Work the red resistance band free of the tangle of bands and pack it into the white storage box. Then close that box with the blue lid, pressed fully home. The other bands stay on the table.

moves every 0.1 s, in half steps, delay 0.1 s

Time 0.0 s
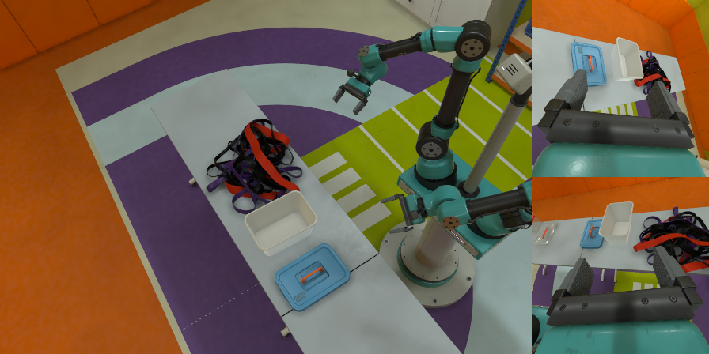C558 R545844545436542436431505573094 L569839417410544499480462590094

hold
R498500500
R492500502500502500500
R483500506498506500500
R471498508498508500500
R460500512498512500500
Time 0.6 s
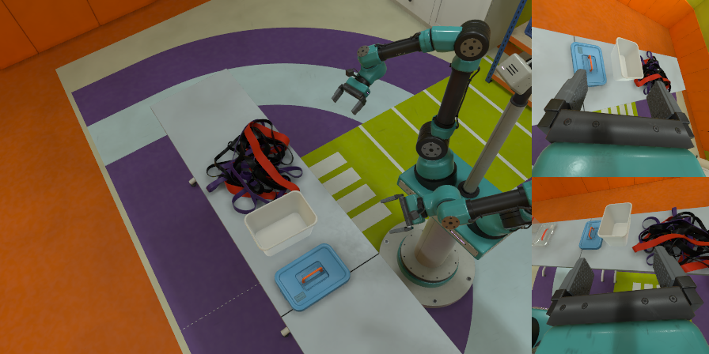C558 R543843545434542437433505574094 L569839417410544499480462590094

R450500514496516501500
R439500519494518499500
R431502520494520499500
R421504523494524499500
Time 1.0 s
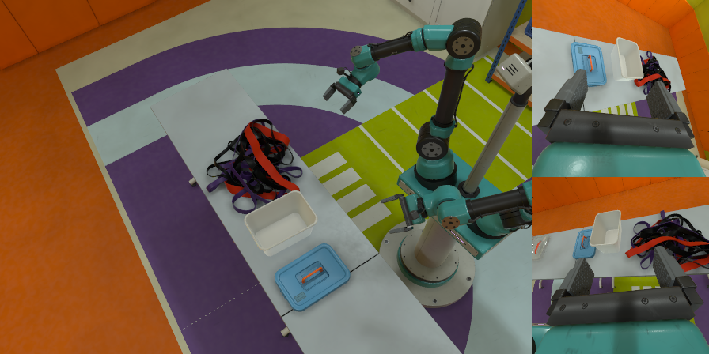C558 R532843549428540444441507581094 L569839417410544499480462590094

R415506526491528498500
R410512527491530498500
R406516528491532496500
R402520529489534494500
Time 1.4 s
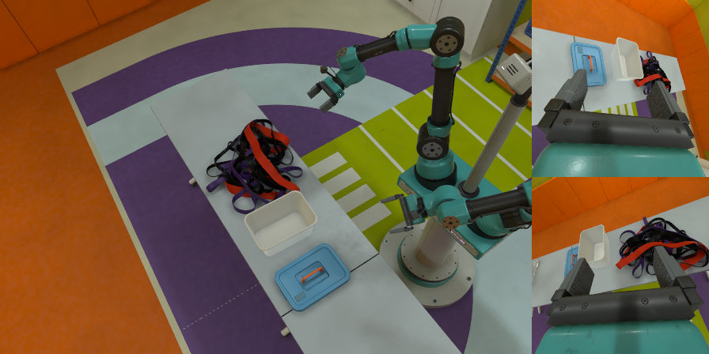C558 R514845554418539457458513590094 L569839417410544499480462590094

R401524527489536494500
R401532525488538492500
R404538522488540490500
R410544519487538488500
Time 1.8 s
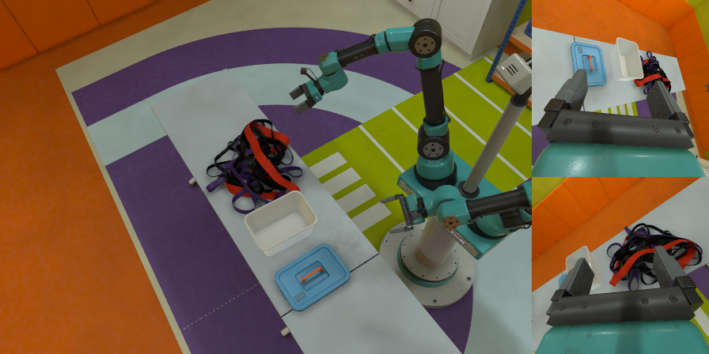C558 R492851560412540476485523596094 L569839417410544499480462590094

R413552516487538486500
R418558511489540486500
R425560503489540484500
R432566498488538482500
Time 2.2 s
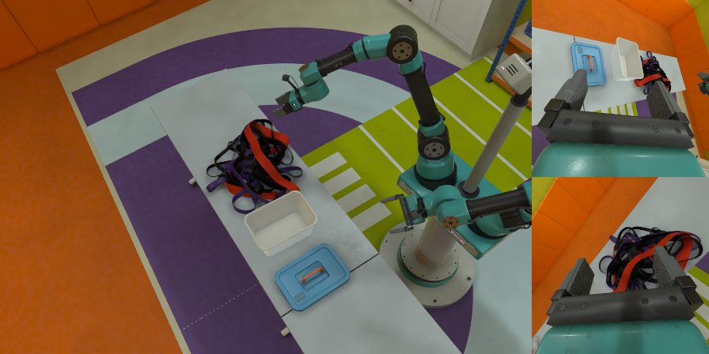C558 R473862564412548498515532594094 L569839417410544499480462590094

R443566493488536482500
R450572488488534482500
R459570482490532482500
R467570478492532479500
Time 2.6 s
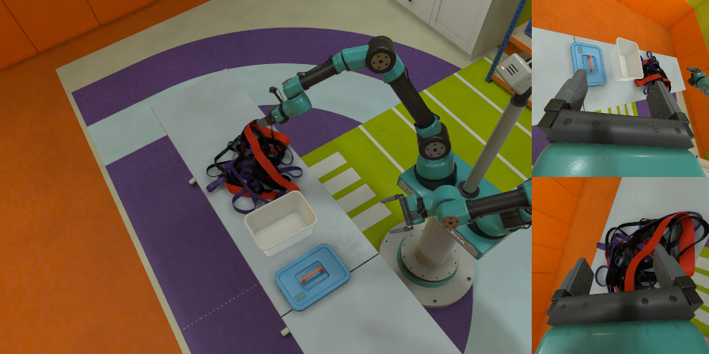C558 R460877562422560516545536582094 L569839417410544499480462590094

R474568473492530479500
R482564471492526481500
R487560468492522483500
R492554469494520483500
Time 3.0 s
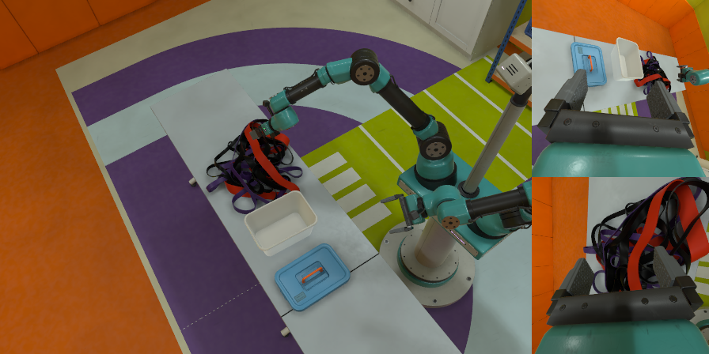C558 R454892557437573528567532567094 L569839417410544499480462590094

R494550471495518485500
R498542472495516487500
R501536475498514488500
R500528480498510490500
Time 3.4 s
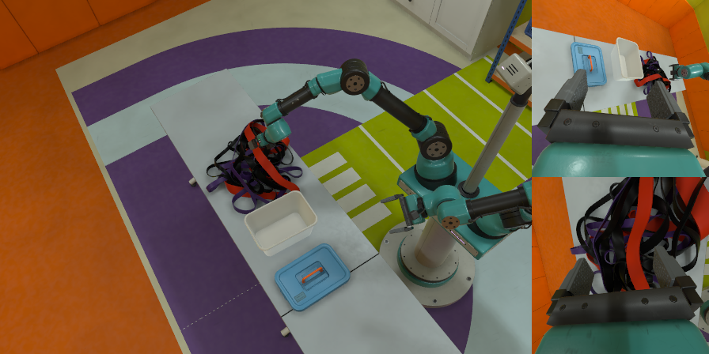C558 R452903550451581533579526555094 L569839417410544499480462590094

R501522484498508492500
R500514490499504494500
R501508494
hold
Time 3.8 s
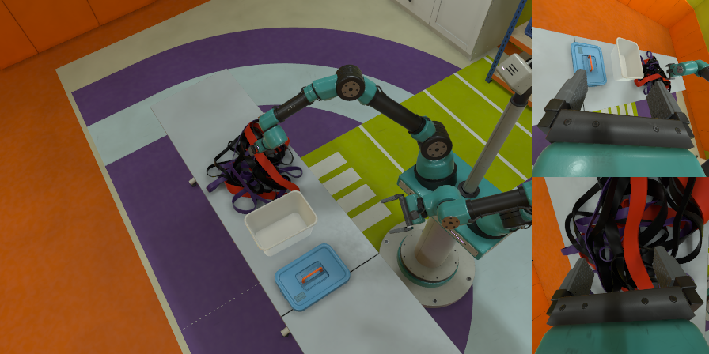C558 R452908546458584535584522550094 L569839417410544499480462590094

hold
hold
R497522507500502500472
R492546512
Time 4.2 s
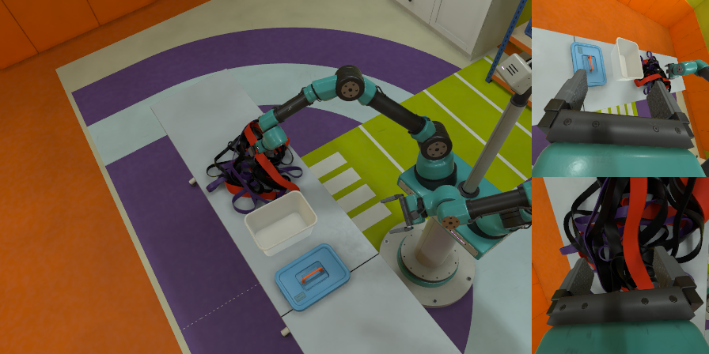C558 R452909546458584535584522549094 L569839417410544499480462590094

R489566517
R489572517
R491566514
R494552509
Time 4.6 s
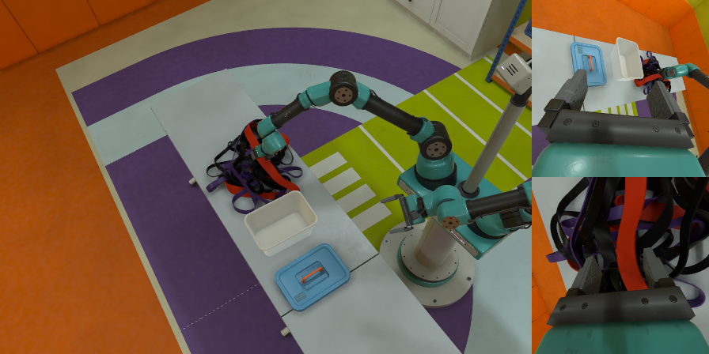C558 R450923550459584535585521549066 L569839417410544499480462590094

R495542505
R495536503
R496522503
hold
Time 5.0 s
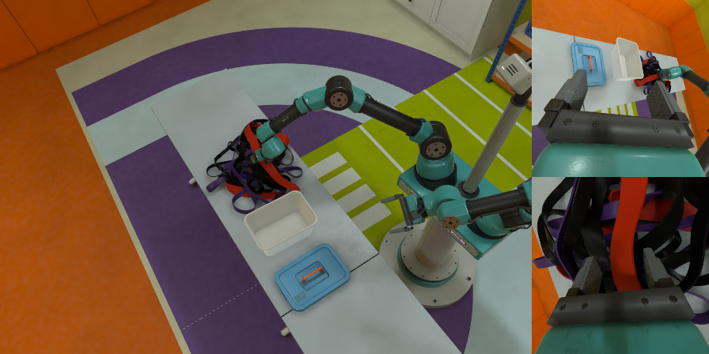C558 R449932551458584535585521549066 L569839417410544499480462590094

hold
R500504500498500502460
R500504500498500502460
R500504502500500500460
R498504500500500500460
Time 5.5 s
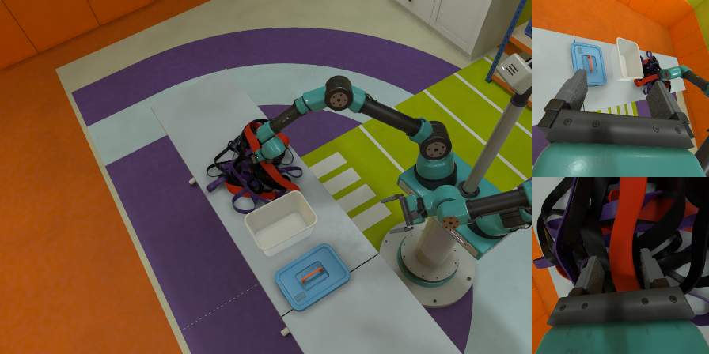C558 R449932551458584535584522549053 L569839417410544499480462590094

R498502500500500500460
R498500500500500502490
R498500502500500502490
R500500500500500500490
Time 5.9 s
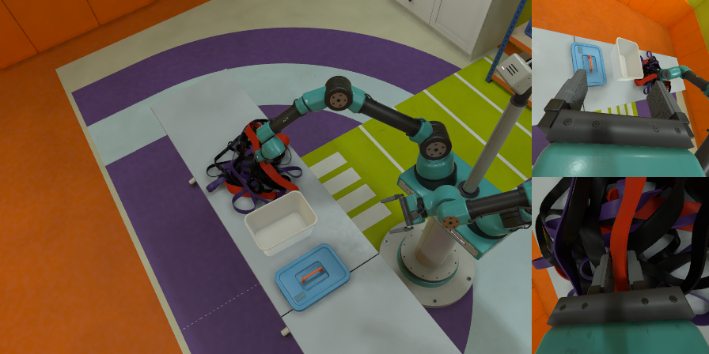C558 R449933551458584535585522549020 L569839417410544499480462590094

R500500500500500500490
R500500500500500500492
R500500500500500500493
R500500500500500500493
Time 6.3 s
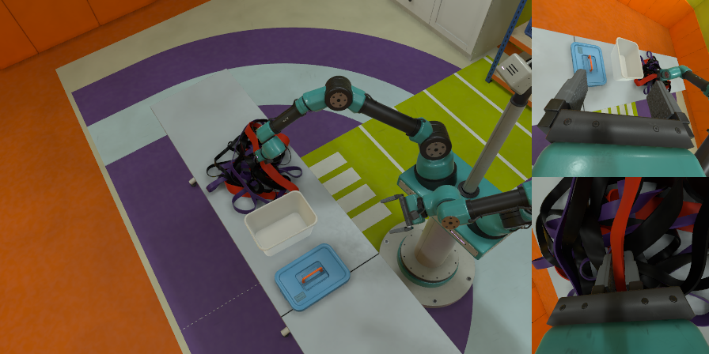C558 R449933551458584535585522549014 L569839417410544499480462590094

hold
hold
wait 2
R498478500502498502500
R496452501504494501500
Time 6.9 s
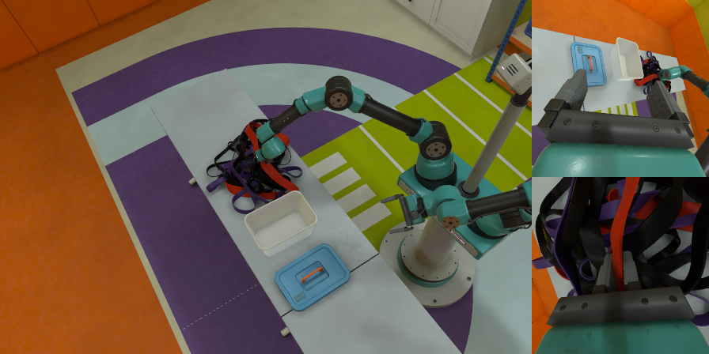C558 R449932551458584535584522549013 L569839417410544499480462590094

R495424503508490500500
R495406503510486498500
R494396501510486498500
R495402503508486498500
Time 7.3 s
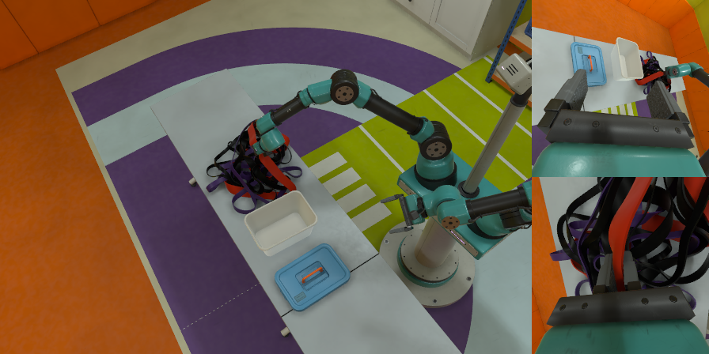C558 R448914552456582536580518558013 L569839417410544499480462590094

R496424503508488498500
R498446502506492499500
R498470498
hold
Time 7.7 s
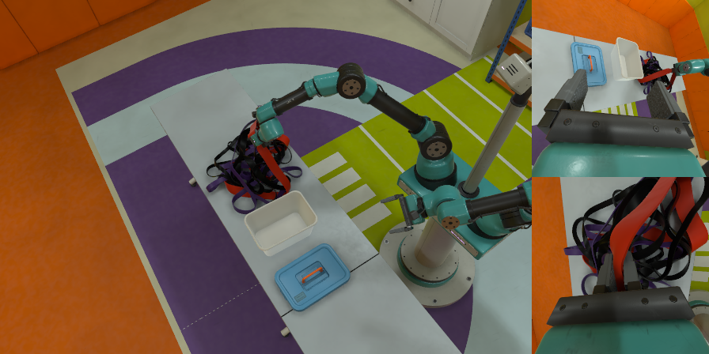C558 R447899552454581537575514564013 L569839417410544499480462590094

hold
hold
hold
R498476502504496501500
R496450503506492501500
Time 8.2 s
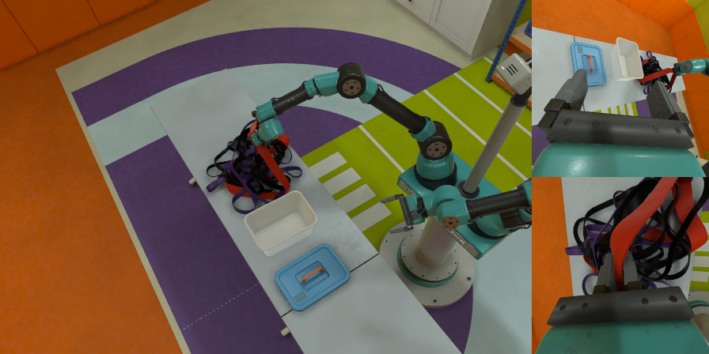C558 R447899552454581537575514564013 L569839417410544499480462590094

R496420501508486498500
R494404501510484498500
R492394502512482498500
R493396504512482498500
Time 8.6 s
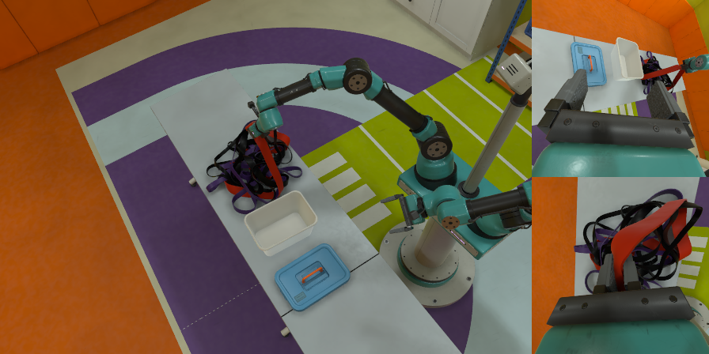C558 R446880553450578537568509573013 L569839417410544499480462590094

R495394503512482498500
R494394501512482498500
R492394502509488504500
R493392504508494509500
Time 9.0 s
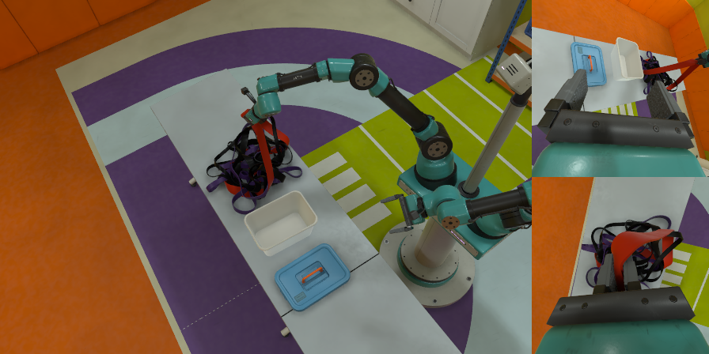C558 R444857553447576537558501582013 L569839417410544499480462590094

R495392503508496511500
R494392501506496511500
R495392503506496511500
R493392504506496511500
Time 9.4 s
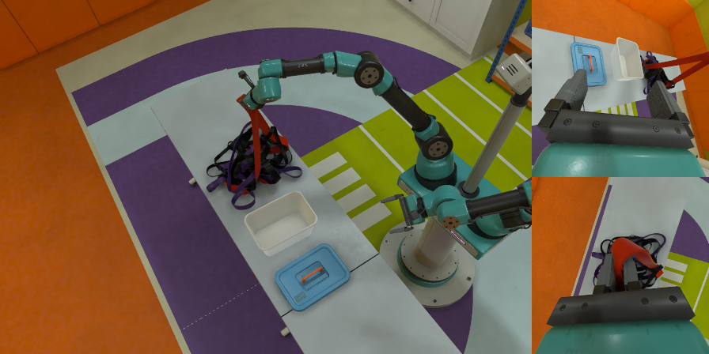C558 R443833554439569539555501584013 L569839417410544499480462590094

R492392502506496511500
R495392503507496513500
R495388503509496512500
R494388501508496511500
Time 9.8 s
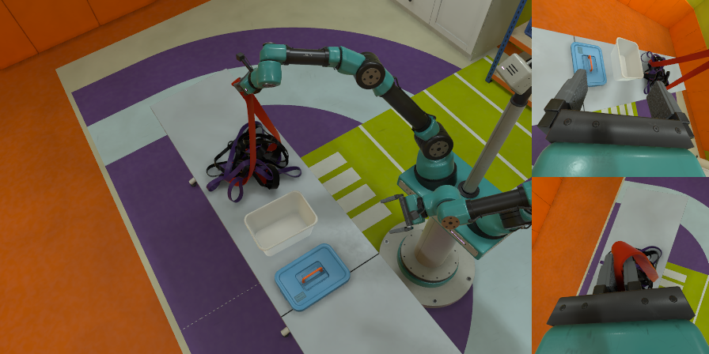C558 R441810554432562540552502585013 L569839417410544499480462590094

R494392501506496511500
R495396503507496513500 L500502502
R496390501510494520500 L497518515497502495500
R501392496512490526500 L492538530494504489500
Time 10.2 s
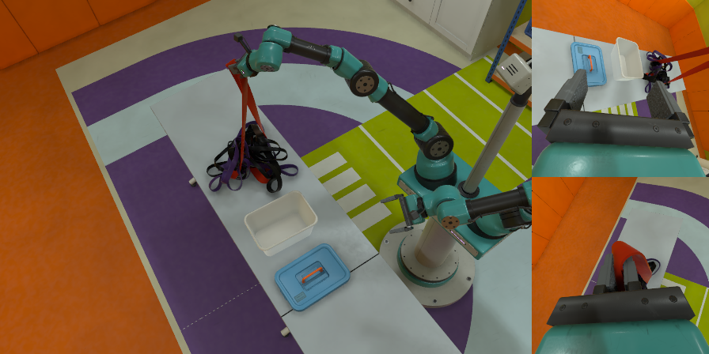C558 R440786555426553541549502587013 L569840417411545499480462590094

R525424483506490511500 L487558546489506484500
R552460465498494490500 L483574557484508481500
R554492464494496481500 L478576560480508482500
R545512470492498481500 L471568557477504486500
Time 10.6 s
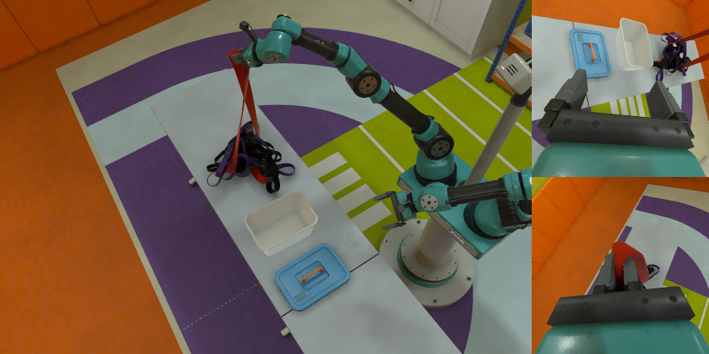C558 R446773549422550538544501590013 L565853428417556499481474595094

R540522475492498481500 L461554559473504495500
R542522475494498481500 L448540566471504506500
R552528467493496477500 L442520573473506516500
R568538455489494476500 L441502580476508523500
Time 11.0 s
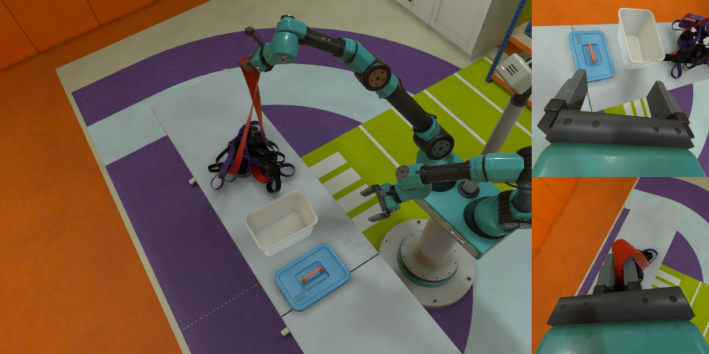C558 R455778544429562534543500590013 L555864441417555490484494598094

R581546446488492474500 L441490590483512528500
R583552446488492472500 L447482597490514531500
R579556447488492470500 L457478599494516530500
R576558452487492468500 L466478601498520529500
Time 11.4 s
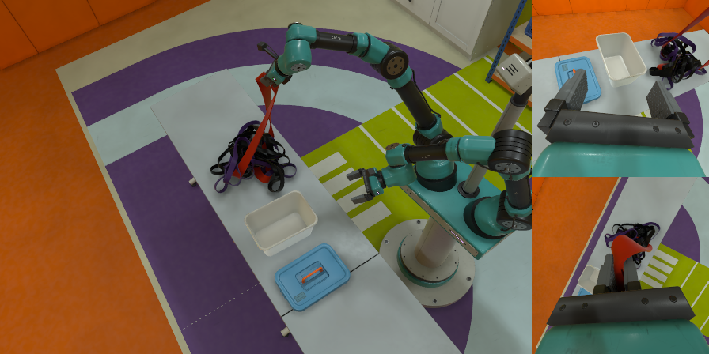C558 R472790532441577525538500592013 L543862461407535493494502600094

R572562452487492466500 L472478602501522526500
R570564453489490466500 L479478606503524524500
R570566455489490466500 L485480607505524524500
R568568455488492464500 L492482608506524521500
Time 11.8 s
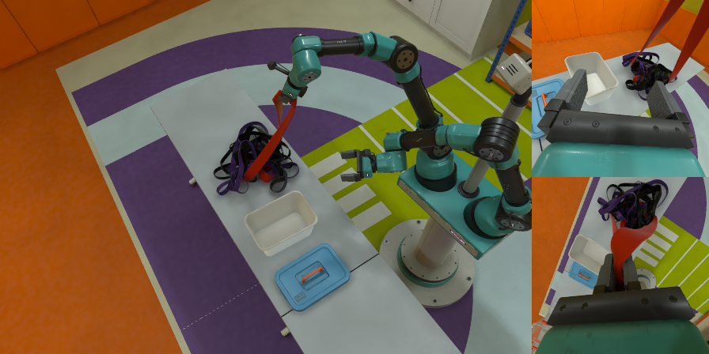C558 R488804522460590514532499595013 L537857485402517510511502599094

R560558463492494469500 L495484593506522517500
R545544472497494478500 L498488570505518513500
R527524484501496487500 L501494543504512509500
R511508492 L499498516
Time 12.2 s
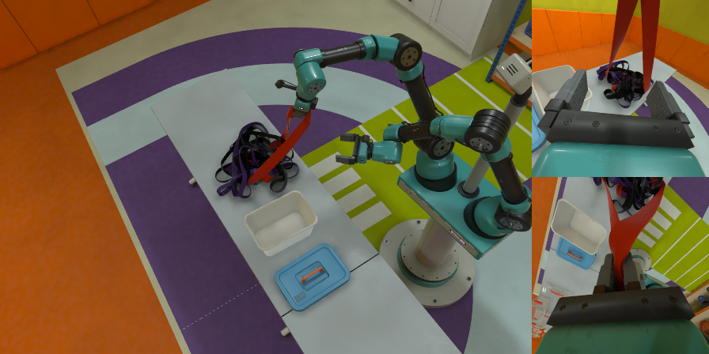C558 R500816515477597509528497596012 L536854503403505525525500597094

R502500498500500498500
hold
hold
hold
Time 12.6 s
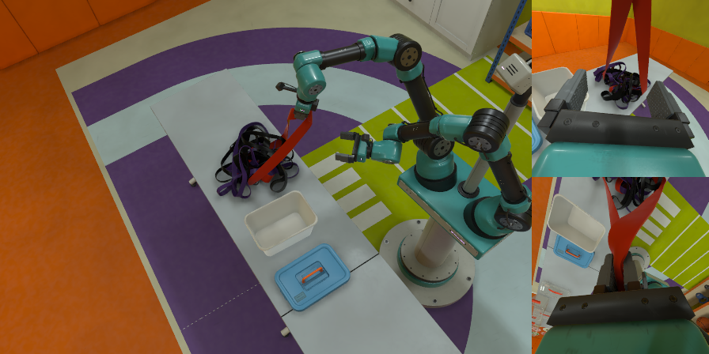C558 R500816514479597509527497596012 L536854504404503526526500596094

hold
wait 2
R502496500
hold
hold
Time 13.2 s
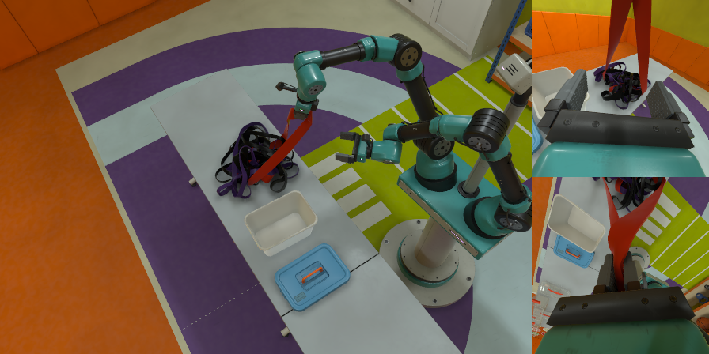C558 R500816514478597509527497596012 L535854504404504526526500596094

hold
hold
hold
hold
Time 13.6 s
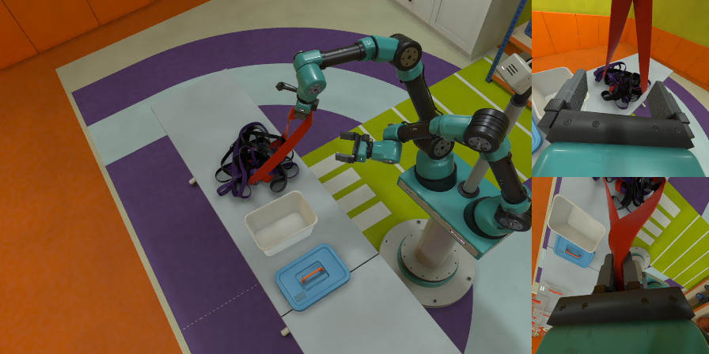C558 R500816514478597509528497596012 L535854504404504526526500596094

hold
hold
R500498500502488500500 L484500510
R500498500505474497500 L465500519
R500498500509462496500 L454502524
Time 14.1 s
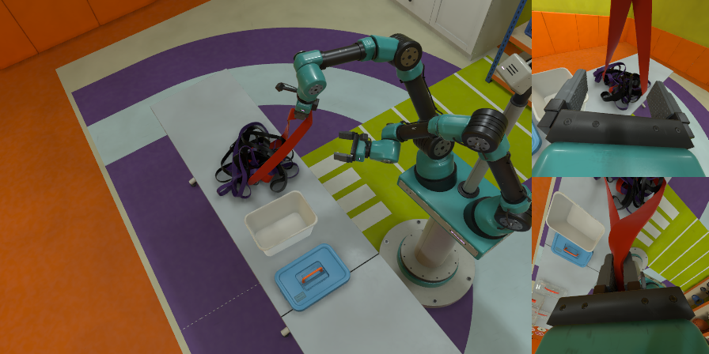C558 R500816514478597509521496598012 L533854506404504526526500596094

R502498500511452496500 L450500527
R502498500513444495500 L447500529
R502496500513440493500 L448500527
R500496500513438493500 L456500523
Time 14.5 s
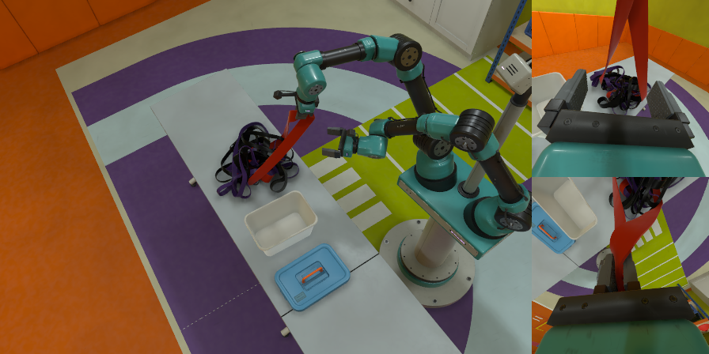C558 R500816514478597509483487598012 L522854512404504526526500596094

R500498500515438495500 L463500520
R502498500513442495500 L480500510
R502496500511448496500
R502496500509458496500
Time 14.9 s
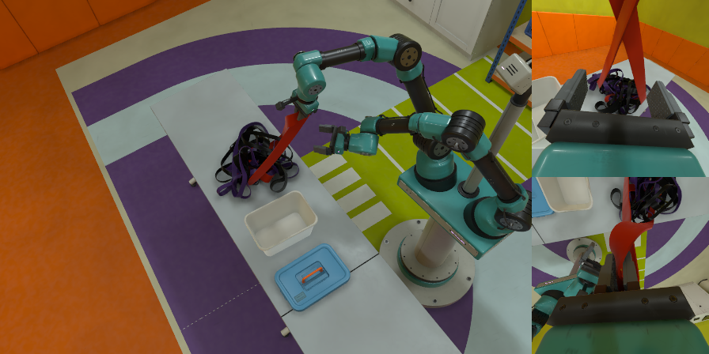C558 R500816514479597509441480578011 L515854515404504526526500596094

R500498500507468496500
R500498500504484499500
hold
hold
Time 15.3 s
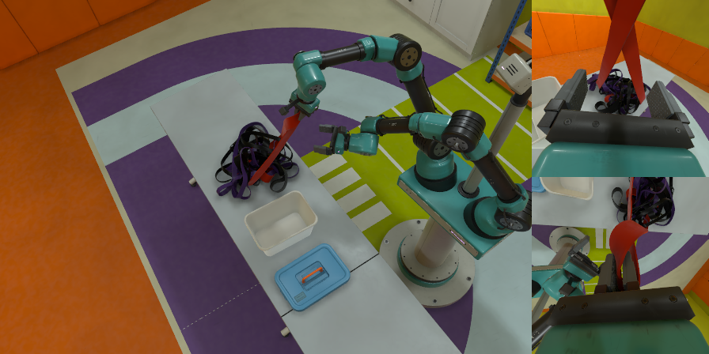C558 R500816514479597509427478565010 L515854515404504526526500596094

hold
hold
hold
hold
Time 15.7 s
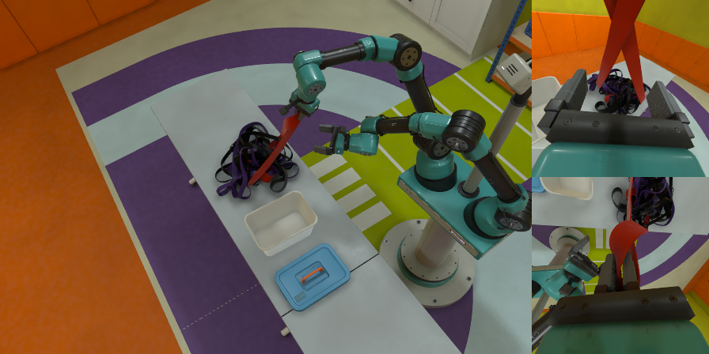C558 R500816514479597509427478565010 L515854515404504526526500596094

hold
hold
hold
hold
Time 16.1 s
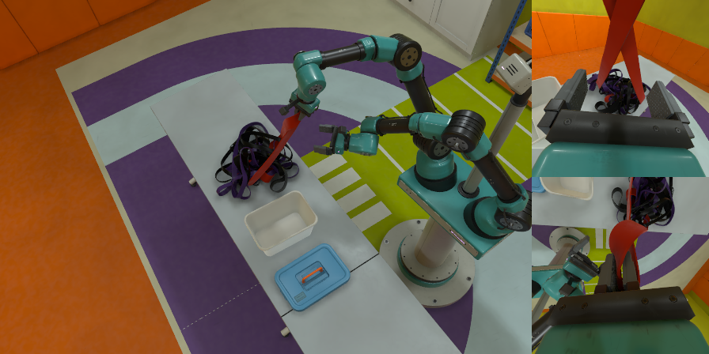C558 R500816514479597509427478565010 L515854515404504526526500596094

hold
hold
hold
hold
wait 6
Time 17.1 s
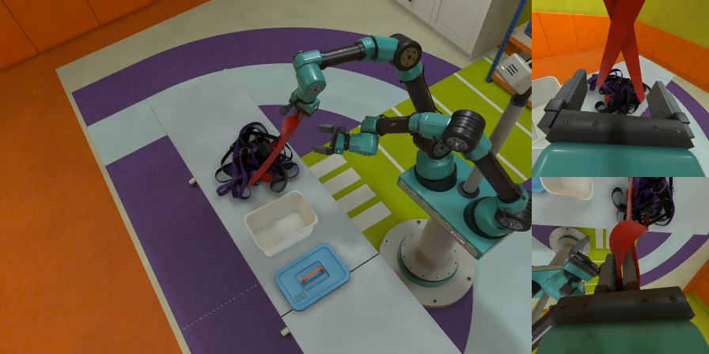C558 R500816514479597509427478565010 L515854515404504526526500596094

hold
hold
hold
L481496506501498506500
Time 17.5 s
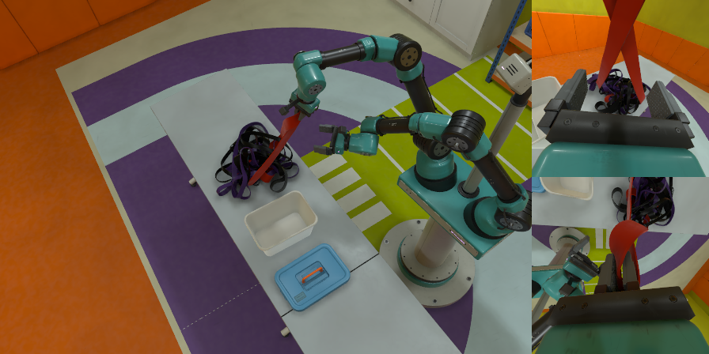C558 R500816514479597509427478565010 L515854515404504526526500596094

L458494515503498514500
L437494523504496520500
L424490528505496524500
L428492525506498519500
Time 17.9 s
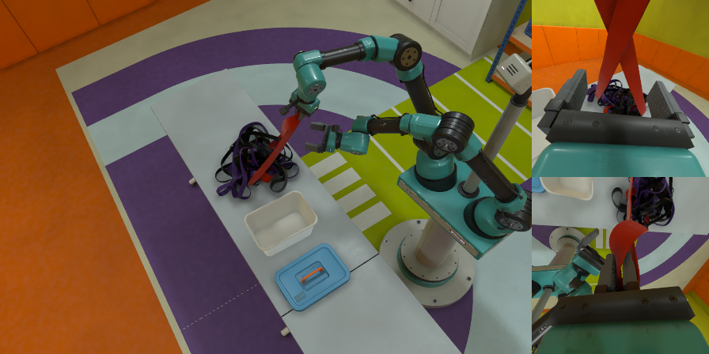C558 R500816514479597509427478565010 L504852519403492524524500597094

L441490518504498511500
L448490517
L448492515
L448492513
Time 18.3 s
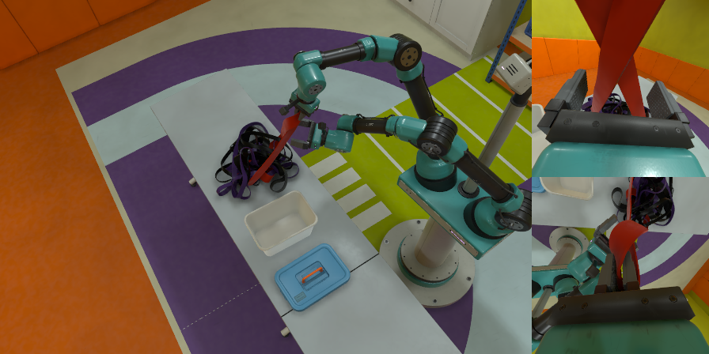C558 R500816514479597509427478565010 L491850523404485522523500597094

L448492513
L453492512
L461494510
L479496506
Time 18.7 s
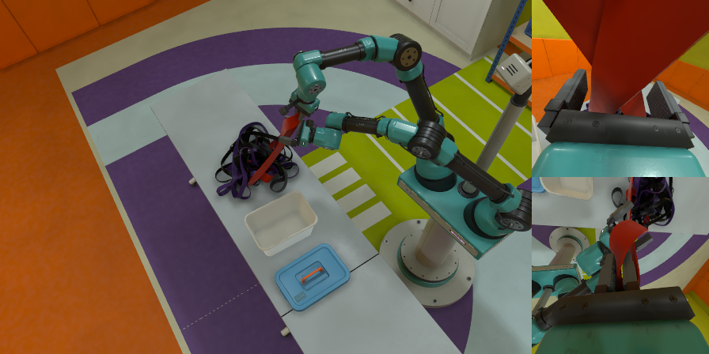C558 R500816514479597509427478565010 L480848525404485522523499597094

hold
hold
L500500500500500500460
L500500500500500500460
